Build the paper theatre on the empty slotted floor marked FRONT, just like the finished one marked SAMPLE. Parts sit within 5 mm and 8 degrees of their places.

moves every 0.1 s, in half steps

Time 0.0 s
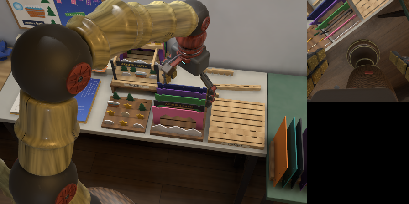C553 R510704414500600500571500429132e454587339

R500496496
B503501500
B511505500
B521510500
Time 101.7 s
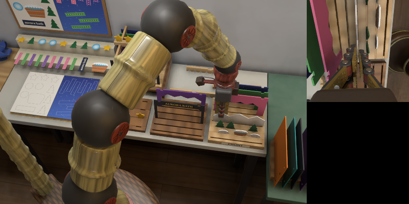C553 R543769439503600500480501402002e495618390

R494504497
R496500500500500500500
R498498500500500502500
R500498498502500504500
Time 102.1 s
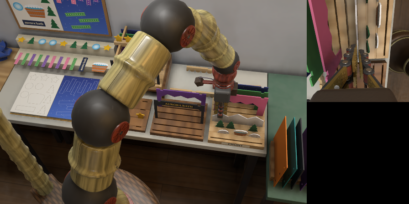C553 R542770439503600500480500402002e495618390

R502500496502500504500
R502502496502500504500
R502506498502500504500
R502508498
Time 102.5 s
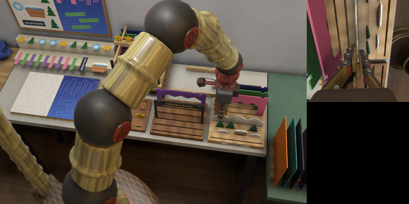C553 R542771439500600501480500402002e497620390

R502510496
hold
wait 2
R498500498500500500510
R498500498500500500506
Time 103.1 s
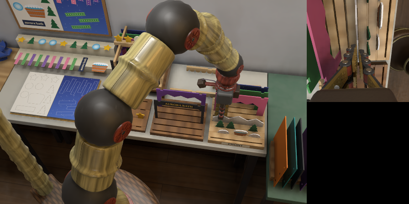C553 R543772439500600501480501402002e497621391

hold
hold
hold
hold
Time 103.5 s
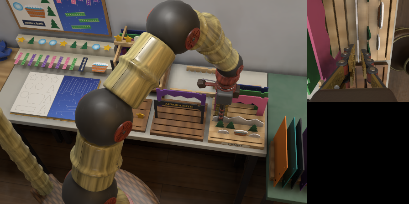C553 R543773439500600501480501402012e497621391

R500484496
R500466496
R496438500
R488412503
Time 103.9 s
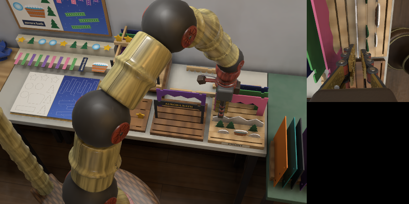C553 R542765439500600501480501402012e495617389

R473398511
R452400517
R433414525
R420426531
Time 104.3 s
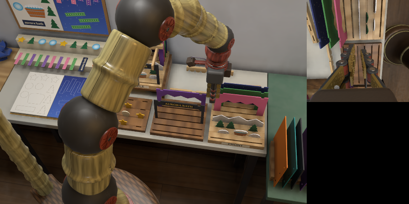C553 R532746444501600501480501402012e484607383

R410440534
R403450535
R399460537
R397470539500500500500
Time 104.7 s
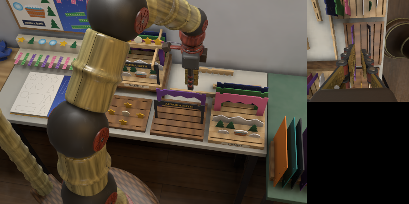C553 R513737451501600501480501402012e473601381

R399488537
R408510534
R429532526
R456548515
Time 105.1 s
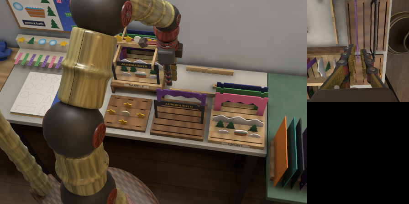C553 R496741458502600500480501402012e466601384

R479548506
R492536499
R496518498
R498506496
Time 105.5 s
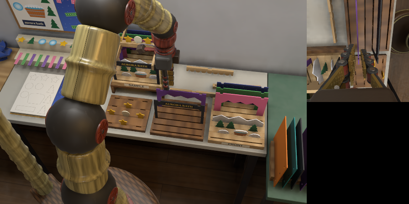C553 R494748459501600500480501402012e466604388

hold
hold
R500508500
R500520500
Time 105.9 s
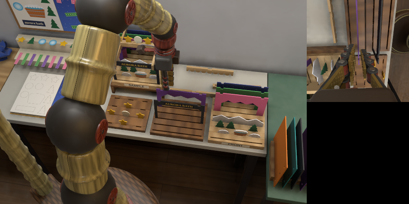C553 R494749459501600501480501402012e467605389

R500530500
R500530498
R500524496
R500516496502500500488
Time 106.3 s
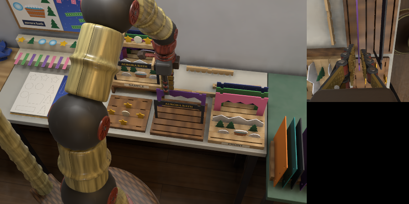C553 R494755459501600500480501402012e468608393

R500506498
R500502496
hold
R500498498
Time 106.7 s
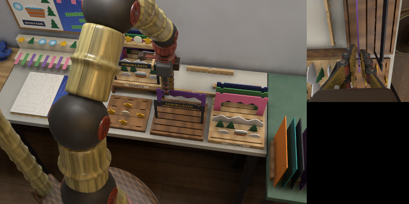C553 R494756459501600501480501402009e468608393

hold
hold
hold
hold
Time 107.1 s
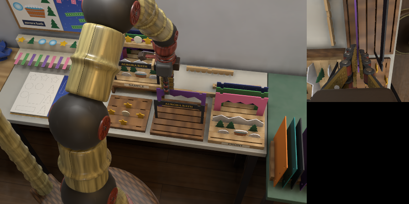C553 R494756459501600501480501402002e468608393

R498496498500500500500
hold
hold
hold
R500486496
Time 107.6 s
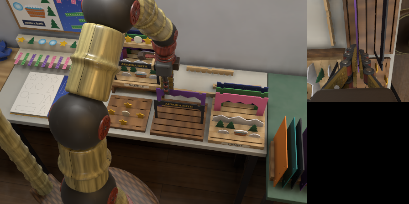C553 R494756459501600501480501402002e468608393

R500472496
R500450496
R502436496
R504414496
